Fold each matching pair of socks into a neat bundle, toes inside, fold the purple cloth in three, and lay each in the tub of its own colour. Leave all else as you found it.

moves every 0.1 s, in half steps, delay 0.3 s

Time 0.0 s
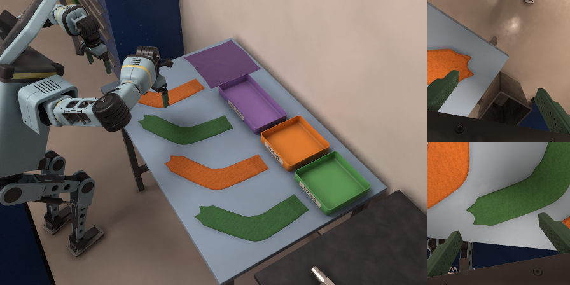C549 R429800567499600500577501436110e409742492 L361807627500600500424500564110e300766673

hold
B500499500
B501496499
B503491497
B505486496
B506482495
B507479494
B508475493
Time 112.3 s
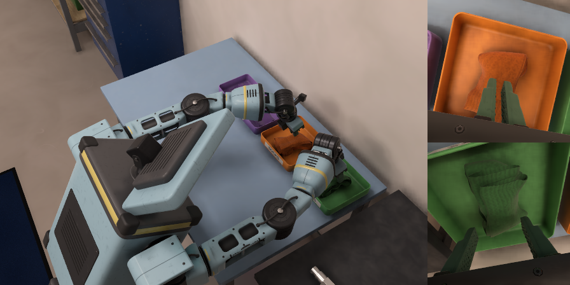C549 R596817483530594517450500586048e535771411 L567816532530594517550500413009e474766516

hold
hold
R498518499 L498518499
R497538501 L497538496
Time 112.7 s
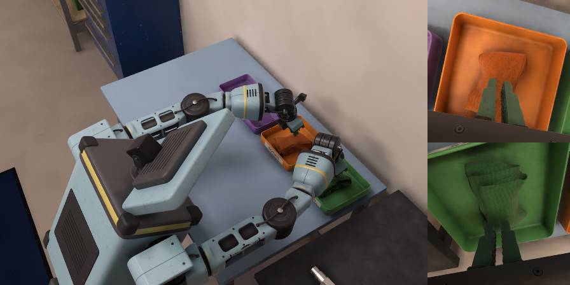C549 R596817483530594517450500586010e535771411 L567816532530594517550500413009e474766516

R496548503 L496548498
R495546502e502518492 L496546498
R496540500500500500497e502514492 L496540498
R496532500 L496532498
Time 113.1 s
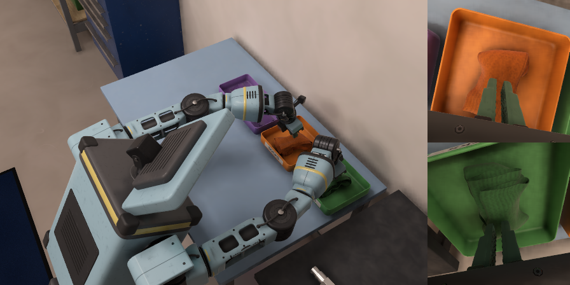C549 R595822483530594517450500586010e536774410 L567821532530594517550500413009e473769518

R497520501500500500506 L497518501
hold
L500504500
hold
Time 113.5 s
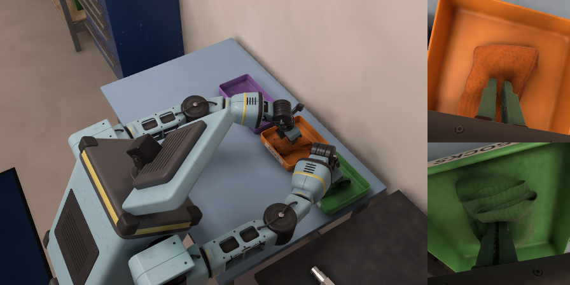C549 R594830483530594517450500586004e536777409 L566829531530594517550500413009e472772520

hold
hold
R494470495 L493470496
R485436490 L485438490
R473412483498500504500 L470416484498500504500
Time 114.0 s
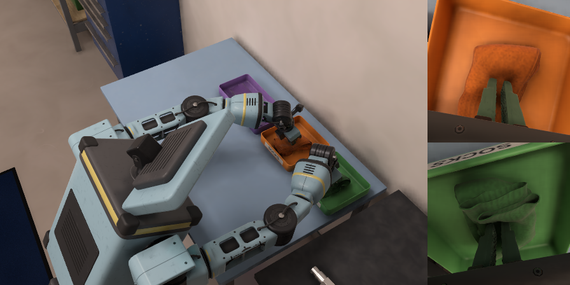C549 R594830483530594517450500586009e536777409 L566829531530594517550500413009e472772519

R459412474495500509518 L456414477495500509519
R445428462494500512500e514460451 L438428472494500512500
R432448449493500514527e519468438 L422448464491500513535e454446546
R422464441493500514500e518478431 L412464461491500513500
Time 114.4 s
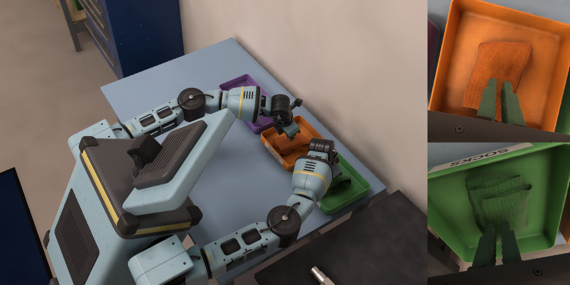C549 R591818481529594516450501586009e538772405 L562818529529594517550500413009e469764524

R417470439493500514523 L409472459493500514525
R416480436491500513500 L405480457492500516500
R418478437493500514523 L407478458490500515523
R417478439492500516500 L405478457490500515500
